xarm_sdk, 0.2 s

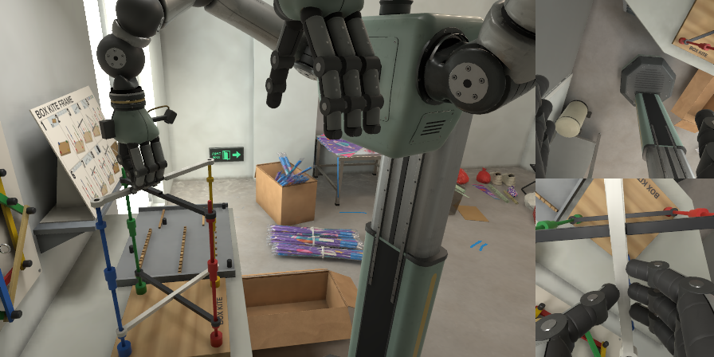R 579 -101 402, -2 -1 -100, -44 90 0, 6, tips 0 -14 144, 23 10 146, 0 10 146, -23 10 146. L 440 260 603, 0 0 -100, 0 -100 0, 126, tips 0 76 145, 23 -74 147, 0 -74 147, -23 -74 147. Base. Camera 657 570 670, -44 -81 -38, -88 47 2
right.set_servo_cartesian([578.5, -100.7, 402.2, 179.8, -1.1, -154.1])
right.set_gripper_position(42)
right.move_thumb(0.0, -14.0, 144.3)
right.move_index(23.0, 10.3, 146.4)
right.move_middle(0.0, 10.0, 146.2)
right.move_ring(-23.0, 10.0, 145.6)
left.set_servo_cartesian([440.4, 260.1, 602.7, -179.9, 0.1, 0.0])
left.set_gripper_position(850)
left.move_thumb(0.0, 75.7, 144.9)
left.move_index(23.0, -74.1, 146.5)
left.move_middle(0.0, -74.1, 146.5)
left.move_ring(-23.0, -74.1, 146.5)
base.move(0.0, 0.0, 0.0)

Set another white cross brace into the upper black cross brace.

right.set_servo_cartesian([578.3, -101.1, 396.4, 179.8, -1.1, -154.1])
right.set_gripper_position(0)
right.move_thumb(0.0, 4.6, 135.3)
right.move_index(23.0, 0.9, 142.1)
right.move_middle(0.0, -0.8, 141.4)
right.move_ring(-23.0, 0.8, 141.8)
left.set_servo_cartesian([440.1, 260.0, 602.8, -179.9, 0.1, 0.0])
base.move(-0.1, 0.1, 0.0)
